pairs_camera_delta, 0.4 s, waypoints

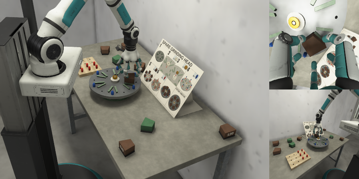R -25 -104 1747, -2 81 58, 100 5 -4, 80, tips 0 -48 147, 45 -15 147, 28 39 147, -28 39 146, -45 -15 146. Base. Camera 1082, 2 -81 -58

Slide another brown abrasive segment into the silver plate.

position x=-1 y=-1 z=+1 rotation rx=-0.1 ry=+0.0 rz=+0.0 grip=+1 thumb thumb_x=+0 thumb_y=+0 thumb_z=+0 index index_x=+0 index_y=+0 index_z=+0 middle middle_x=+0 middle_y=+0 middle_z=+0 ring ring_x=-1 ring_y=+1 ring_z=+0 little little_x=-1 little_y=+0 little_z=+0 | base forward=-14 left=+30 turn_left=+0.0
